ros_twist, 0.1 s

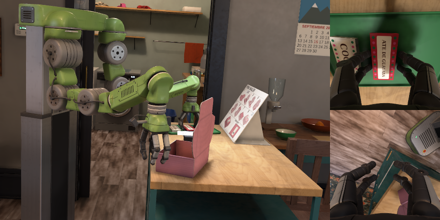R 533 -330 976, 0 0 -100, -77 64 1, 39, tips 18 -28 146, 18 28 147, -18 28 147, -18 -28 147. L 372 613 869, -1 0 -100, 81 58 0, 59, tips 18 37 147, 18 -38 147, -18 -39 147, -18 38 146. Base. Camera 976 -1470 1364, -34 92 -18, 93 35 6

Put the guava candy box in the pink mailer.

right_twist: {linear: {x: 0.000, y: 0.000, z: 0.000}, angular: {x: 0.00, y: 0.00, z: 0.00}}
right_gripper: {position: 0.040}
right_thumb: {thumb_x: 0.000, thumb_y: 0.000, thumb_z: 0.000}
right_index: {index_x: 0.000, index_y: 0.000, index_z: 0.000}
right_middle: {middle_x: 0.000, middle_y: 0.000, middle_z: 0.000}
right_ring: {ring_x: 0.000, ring_y: 0.000, ring_z: 0.000}
left_twist: {linear: {x: 0.000, y: 0.000, z: 0.000}, angular: {x: 0.00, y: 0.00, z: 0.00}}
left_gripper: {position: 0.050}
left_thumb: {thumb_x: 0.000, thumb_y: -0.015, thumb_z: 0.000}
left_index: {index_x: 0.000, index_y: 0.012, index_z: 0.000}
left_middle: {middle_x: 0.000, middle_y: 0.012, middle_z: 0.000}
left_ring: {ring_x: 0.000, ring_y: -0.014, ring_z: 0.000}
cmd_vel: {linear: {x: 0.000, y: 0.000}, angular: {z: 0.00}}
